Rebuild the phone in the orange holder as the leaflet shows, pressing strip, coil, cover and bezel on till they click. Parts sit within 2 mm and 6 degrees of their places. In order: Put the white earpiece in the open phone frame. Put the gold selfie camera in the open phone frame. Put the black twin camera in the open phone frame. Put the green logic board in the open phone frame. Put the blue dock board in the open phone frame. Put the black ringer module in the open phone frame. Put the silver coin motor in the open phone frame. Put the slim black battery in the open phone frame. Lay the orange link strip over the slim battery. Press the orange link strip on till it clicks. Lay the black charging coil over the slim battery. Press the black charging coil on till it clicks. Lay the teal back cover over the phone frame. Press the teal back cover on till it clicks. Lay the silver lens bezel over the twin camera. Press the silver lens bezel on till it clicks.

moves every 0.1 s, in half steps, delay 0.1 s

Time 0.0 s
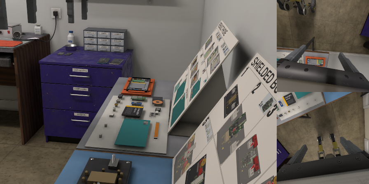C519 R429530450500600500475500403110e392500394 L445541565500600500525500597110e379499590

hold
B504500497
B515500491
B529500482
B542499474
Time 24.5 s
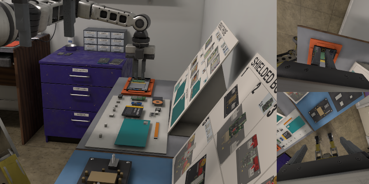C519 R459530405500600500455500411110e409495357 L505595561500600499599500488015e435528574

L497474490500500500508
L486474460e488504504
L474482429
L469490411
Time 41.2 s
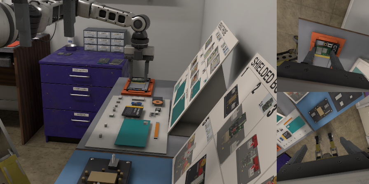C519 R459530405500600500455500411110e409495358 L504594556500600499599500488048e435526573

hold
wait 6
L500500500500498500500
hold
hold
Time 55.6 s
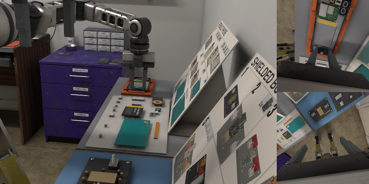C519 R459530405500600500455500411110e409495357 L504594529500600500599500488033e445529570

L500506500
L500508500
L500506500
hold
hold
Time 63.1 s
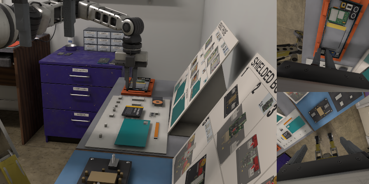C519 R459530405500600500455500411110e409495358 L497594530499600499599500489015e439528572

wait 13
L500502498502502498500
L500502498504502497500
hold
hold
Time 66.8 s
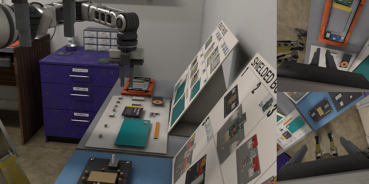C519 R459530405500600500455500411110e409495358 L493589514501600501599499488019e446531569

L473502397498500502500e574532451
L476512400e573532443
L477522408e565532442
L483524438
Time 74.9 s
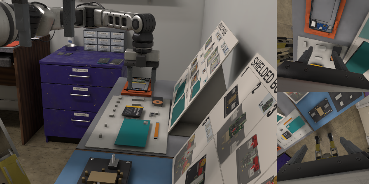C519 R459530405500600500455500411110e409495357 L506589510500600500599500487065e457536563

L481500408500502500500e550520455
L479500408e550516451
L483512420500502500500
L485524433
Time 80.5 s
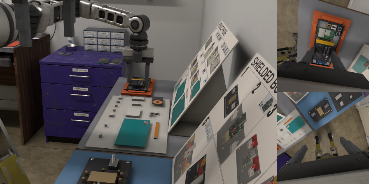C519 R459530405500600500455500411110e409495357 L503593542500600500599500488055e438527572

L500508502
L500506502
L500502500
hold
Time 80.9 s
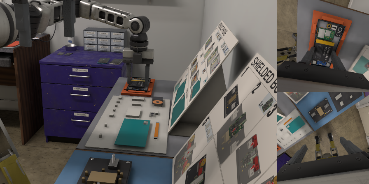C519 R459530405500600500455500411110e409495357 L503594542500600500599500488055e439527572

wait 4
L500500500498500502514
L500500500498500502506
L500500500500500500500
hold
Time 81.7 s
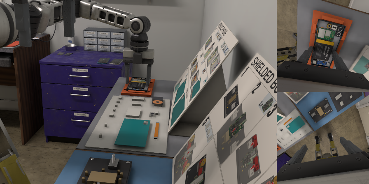C519 R459530405500600500455500411110e409495357 L503594542500600499599500488061e439527572

hold
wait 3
L500486498
L501474490500500500460
L506474455500500500460
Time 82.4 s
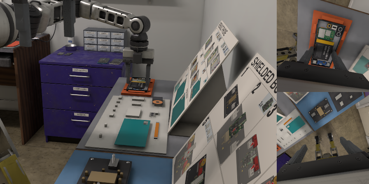C519 R459530405500600500455500411110e409495357 L503594542500600500599500488061e439527572

L512480415500500500469
L516490397
L515498393
L515500393
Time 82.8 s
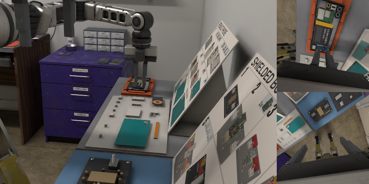C519 R459530405500600500455500411110e409495357 L506589527500600500599500488018e447531569

L515500393
L515500393
L513500393
L513500393
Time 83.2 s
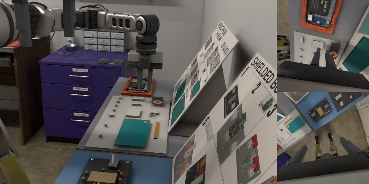C519 R459530405500600500455500411110e409495358 L509589503500600500599500488018e463539559

L513498393
L514498395e557516417
L516500395e551510414
L515500393e546510409
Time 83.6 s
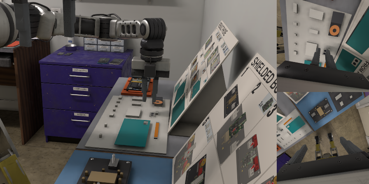C519 R459530405500600500455500411110e409495358 L513589480500600500599500488018e477544542

L512504397
L512518411
L508532428
L506534455
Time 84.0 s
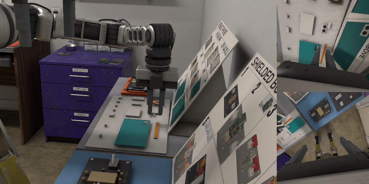C519 R459530405500600500455500411110e409495358 L515589460500600500599500488018e485547523

L503524477
L501512494
L500504498
hold
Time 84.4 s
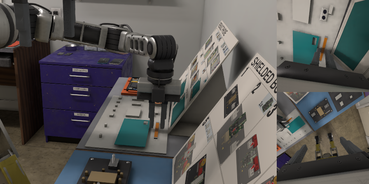C519 R459530405500600500455500411110e409495358 L517596452500600500599500488018e486549517

hold
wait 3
L500508500500498498497
L500514500500496498507
L500512500500498500515
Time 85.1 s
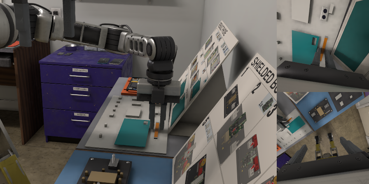C519 R459530405500600500455500411110e409495358 L517597452501600499599499489015e486549517

hold
L500500500500500500485
L500498500500500500470
hold
L500500500
hold
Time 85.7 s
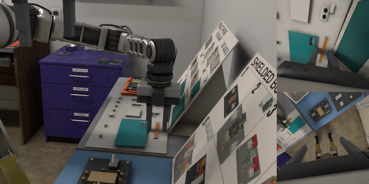C519 R459530405500600500455500411110e409495358 L517598452500600499599499490030e486550517

hold
hold
hold
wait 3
L500486502
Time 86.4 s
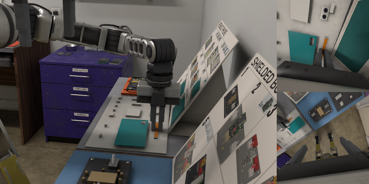C519 R459530405500600500455500411110e409495358 L517598452500600499599499490008e486550517

L499472508
L497460539
L494458572
L491472594
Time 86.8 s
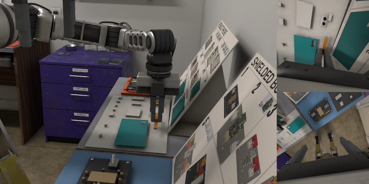C519 R459530405500600500455500411110e409495358 L516591457501600499599499490008e486548520

L488492605
L489500607e458482591
L489500607
L491500606
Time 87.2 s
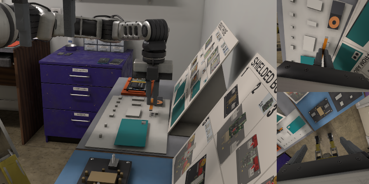C519 R459530405500600500455500411110e409495358 L514589480501600499599499490008e478545540

L491502606
L491500606
L490500604
L492500604502502502500
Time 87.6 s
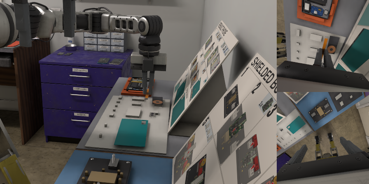C519 R459530405500600500455500411110e409495358 L511589503501600499599499490008e465540557

L492500604
L492500604
L490502602500500500500
L491510592
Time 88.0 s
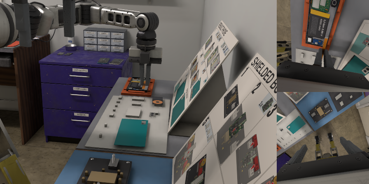C519 R459530405500600500455500411110e409495358 L509589526500600500599500489008e452533567

L493520580
L495522553
L496518527
L499510510
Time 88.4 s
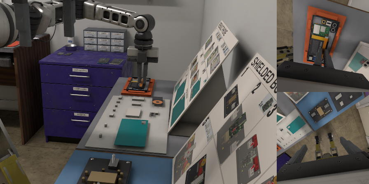C519 R459530405500600500455500411110e409495358 L507593541500600499599500489008e443528571

hold
L500500500
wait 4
L500504498
L500506498
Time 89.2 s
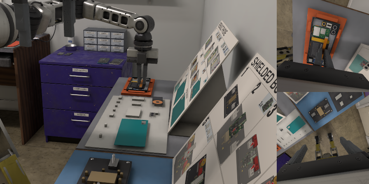C519 R459530405500600500455500411110e409495358 L507594542500600500599500489008e442528571

hold
L500502500
hold
hold
hold
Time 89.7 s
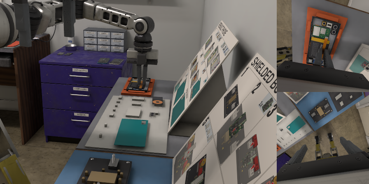C519 R459530405500600500455500411110e409495358 L507595541500600500599500489008e442528571

hold
hold
L500500500500500500515
L500500500500500500506
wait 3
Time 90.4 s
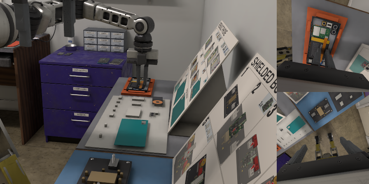C519 R459530405500600500455500411110e409495358 L507595541500600500599500489014e442528571

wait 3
L500494500
L500490500500500502486
hold
L500500500
L498504502
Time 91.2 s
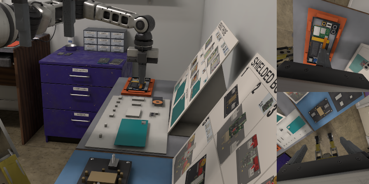C519 R459530405500600500455500411110e409495358 L507593541499600500599501489000e443528571

L498504502
L500508500
L500512500
hold
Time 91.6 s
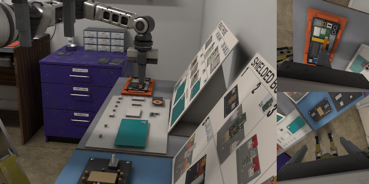C519 R459530405500600500455500411110e409495358 L507594542499600500599501489000e443528571

L500506500
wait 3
L500492498
L503480492500500500540
L513470462500498498540
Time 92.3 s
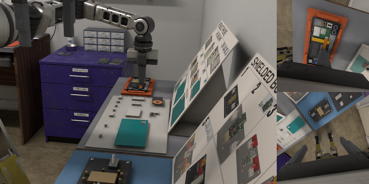C519 R459530405500600500455500411110e409495358 L507594541499600500599501489000e443528571

L524472428500498500540
L530482413500496500513
L532494411
L530500411500496500500
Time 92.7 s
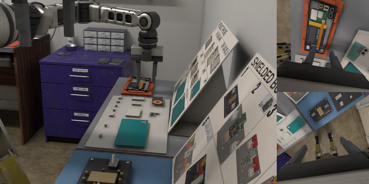C519 R459530405500600500455500411110e409495358 L512589528500600500600500490044e451533567

L528502413500496500500
L523514422500496500500e552520456
L521524434500496498500
L514524458
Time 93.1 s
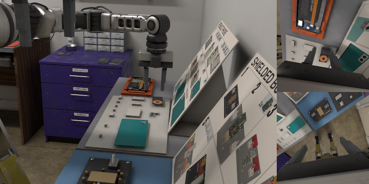C519 R459530405500600500455500411110e409495358 L518590510499600500600501493044e464539558

L507522479
L503512492
L500504498
hold
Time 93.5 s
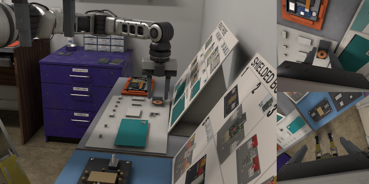C519 R459530405500600500455500411110e409495358 L520594504500600500600500494044e468541554

L500500500
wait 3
L500506500
L502512500500498500500
L502510500
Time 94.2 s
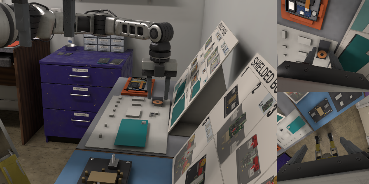C519 R459530405500600500455500411110e409495358 L520595504500600500600500494044e468542554

hold
hold
L500500500500500500460
L500500500500500500460
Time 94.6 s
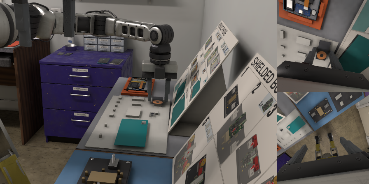C519 R459530405500600500455500411110e409495358 L520596504500600500600500495044e468542554

L500500500500500500466
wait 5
L500486500
L497474508
L487468536500502500500
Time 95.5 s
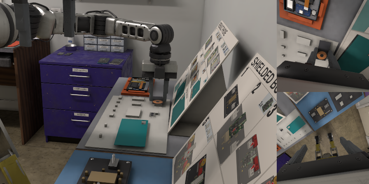C519 R459530405500600500455500411110e409495358 L520595504500600500600500495034e468542554

L475470566
L470480585500504502500
L466494590500504502500
L466500590500504502500
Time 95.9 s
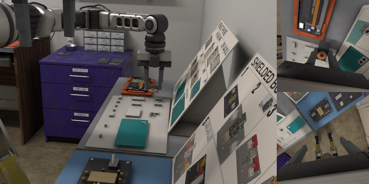C519 R459530405500600500455500411110e409495358 L516589516500600500600500493034e460537562

L466502588500504502500
L468500587500504502500
L468502589
L471510581500504500500
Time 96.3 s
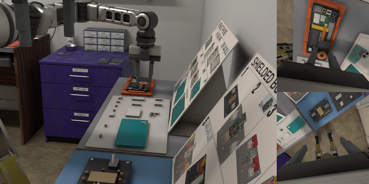C519 R459530405500600500455500411110e409495358 L508589535499600500600501490034e445530570

L475518568500504500500
L484520545
L491516523
L495508511
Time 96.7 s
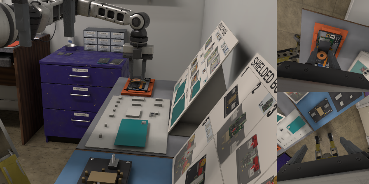C519 R459530405500600500455500411110e409495358 L502592550499600500599501488034e436525573

hold
hold
hold
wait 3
L500506500
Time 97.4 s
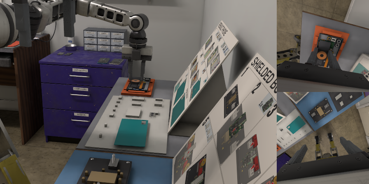C519 R459530405500600500455500411110e409495358 L502593551499600500599501488034e435525573

L500508500
L500506500
hold
hold
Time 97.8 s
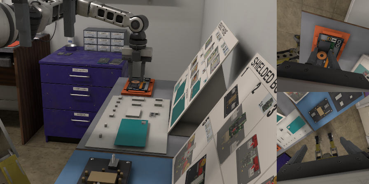C519 R459530405500600500455500411110e409495358 L502594551499600500599501488034e435525573

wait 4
L500500500500502500514
L500500500500502500506
hold
hold
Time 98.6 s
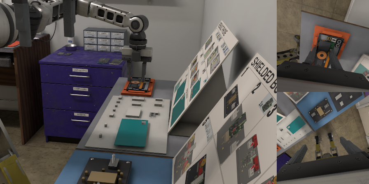C519 R459530405500600500455500411110e409495358 L502594551499600500599501487040e435525573

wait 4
L500496500
L500492500500500498468
hold
hold
